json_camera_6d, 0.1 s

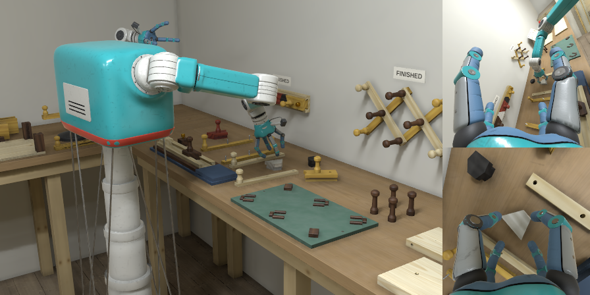R 197 11 2055, 39 85 35, -88 45 -13, 66, tips 0 -40 123, 39 0 123, 0 39 123, -40 0 123. L -219 -420 2145, 85 19 -50, -53 25 -81, 126, tips 0 73 123, 73 0 123, 0 -73 123, -73 0 123. Base. Camera 1519, -3 -96 -29
{"right": {"position": [0.197, 0.011, 2.055], "rotation": [0.270, 0.262, -0.926, -0.882, 0.453, -0.129], "gripper": 0.066, "thumb": [0.000, -0.040, 0.123], "index": [0.039, 0.000, 0.123], "middle": [0.000, 0.039, 0.123], "ring": [-0.040, 0.000, 0.123]}, "left": {"position": [-0.219, -0.420, 2.145], "rotation": [0.032, -0.949, -0.315, -0.533, 0.250, -0.808], "gripper": 0.126, "thumb": [0.000, 0.073, 0.123], "index": [0.073, 0.000, 0.123], "middle": [0.000, -0.073, 0.123], "ring": [-0.073, 0.000, 0.123]}, "base": [0.000, 0.000, 0.000]}

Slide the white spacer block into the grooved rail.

{"right": {"position": [0.204, 0.035, 2.064], "rotation": [0.263, 0.265, -0.928, -0.884, 0.451, -0.121], "gripper": 0.066, "thumb": [0.000, -0.039, 0.123], "index": [0.040, 0.000, 0.124], "middle": [0.000, 0.040, 0.123], "ring": [-0.040, 0.000, 0.123]}, "left": {"position": [-0.218, -0.420, 2.146], "rotation": [0.031, -0.949, -0.315, -0.533, 0.251, -0.808], "gripper": 0.126, "thumb": [0.000, 0.073, 0.123], "index": [0.073, 0.000, 0.123], "middle": [0.000, -0.073, 0.123], "ring": [-0.073, 0.000, 0.123]}, "base": [0.000, 0.000, 0.000]}
